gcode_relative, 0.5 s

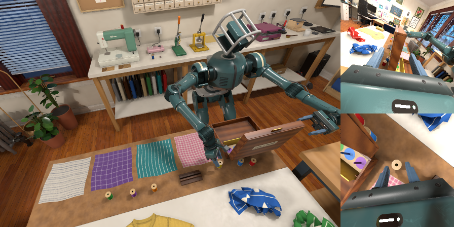R 591 -297 55, 28 32 -90, 76 -65 0, 43. L 626 112 244, -2 -100 0, -98 2 18, 69. Base. Camera 977 -615 864, -71 13 -69, 24 97 -6

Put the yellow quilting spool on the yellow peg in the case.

T1 G91 G1 X6.4 Y8.0 Z-22.0 A-0.1 B0.1 C0.2 S42.9
